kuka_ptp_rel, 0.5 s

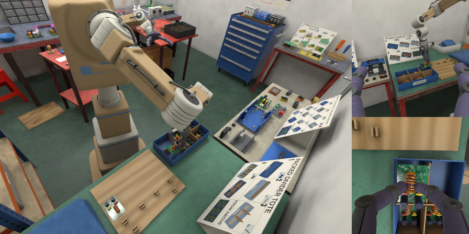R joints 50 64 -78 107 -80 -19 23, 227 -415 127, -16 -5 -99, -31 95 0, 10, tips 0 -13 146, 0 13 146. L joints 24 39 -18 102 -66 31 126, 348 106 386, 0 -100 -7, -100 0 -1, 126, tips 0 75 146, 0 -74 147. Torso joints 675. Base. Camera -58 -823 812, 38 59 -71, 89 -43 12

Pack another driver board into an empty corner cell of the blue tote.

R: PTP_REL {A1 -0.58, A2 -2.27, A3 -5.83, A4 -6.19, A5 7.57, A6 -1.19, A7 -4.65}
R: GRIP(0.0)
